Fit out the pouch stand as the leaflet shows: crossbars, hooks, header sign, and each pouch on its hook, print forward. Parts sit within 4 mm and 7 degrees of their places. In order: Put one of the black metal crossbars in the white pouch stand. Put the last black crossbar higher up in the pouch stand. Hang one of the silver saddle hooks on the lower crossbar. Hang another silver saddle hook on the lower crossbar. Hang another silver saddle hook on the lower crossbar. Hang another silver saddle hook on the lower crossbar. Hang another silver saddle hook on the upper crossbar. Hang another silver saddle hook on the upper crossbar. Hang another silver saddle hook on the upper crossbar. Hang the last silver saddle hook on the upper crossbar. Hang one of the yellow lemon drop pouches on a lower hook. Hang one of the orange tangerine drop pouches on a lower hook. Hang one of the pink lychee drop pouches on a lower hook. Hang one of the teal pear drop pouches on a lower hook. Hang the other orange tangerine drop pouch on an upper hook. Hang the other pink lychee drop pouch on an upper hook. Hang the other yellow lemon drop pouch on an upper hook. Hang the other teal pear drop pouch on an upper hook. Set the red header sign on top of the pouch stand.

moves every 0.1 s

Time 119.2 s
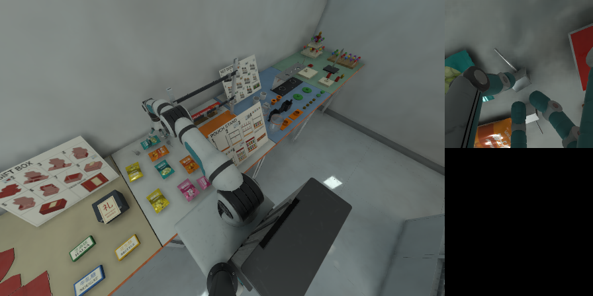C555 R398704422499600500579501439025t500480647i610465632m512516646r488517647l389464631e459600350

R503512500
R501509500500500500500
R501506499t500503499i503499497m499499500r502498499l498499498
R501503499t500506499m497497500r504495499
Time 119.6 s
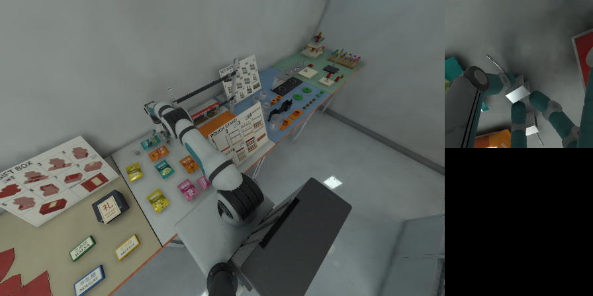C555 R398708422500600500579500439024t500480647i610465632m512516646r488516647l389464631e459603350

Rt500505500m497497500
Rt500504500m497496500r503496500
Rt500499500m497496500r501500500
Rt500501499m499499499r501499499
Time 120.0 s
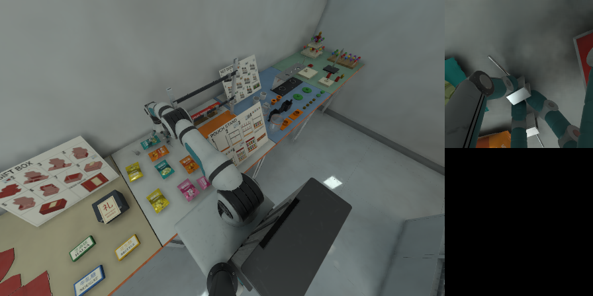C555 R398708422500600500579500439016t500484647i611464631m509513647r491513647l389464631e459603350

Rt500508496i501499499m497496496r504494496l499500499
Rt500515492i498500502m494492494r507490494l502501502
R501498500t500518490i495501504m492488492r508488492l505502505
R500494502i493502506r507488492l507502506
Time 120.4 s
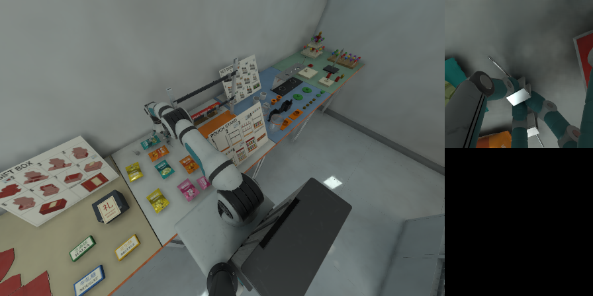C555 R398708422500600500579500439012t500487646i609465633m508512646r493512646l391465633e459603350

R499488504t500515491i494502505m494488493r507487492l507502505
R498478508499501500500i494502505l505501504
R500468511499502498500l504501503
R512457508500501493500l505501503
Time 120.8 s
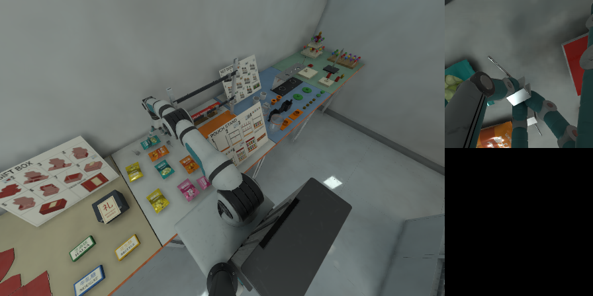C555 R397700425501600500578499438012t500487646i601467639m508512646r493512646l398467639e459605351

R525449504501498489500r506487492l502501501
R531444505502492487500
R534444507503487487500l503501502
R535445509502486489500l505501503
